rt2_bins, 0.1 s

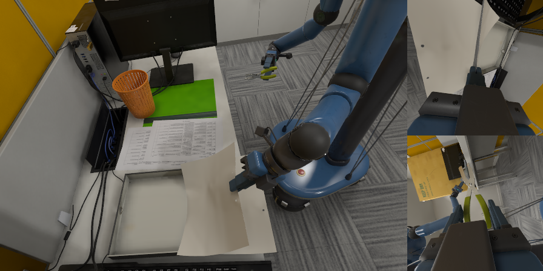R 305 -138 736, 24 97 -1, -6 0 -100, 60. L 420 569 887, 66 12 -74, 73 13 67, 2. Base. Camera 402 849 1436, 18 -62 -76, -98 -14 -11

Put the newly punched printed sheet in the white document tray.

0 128 128 128 128 128 128 96 119 127 122 129 119 128 255 128 128 128
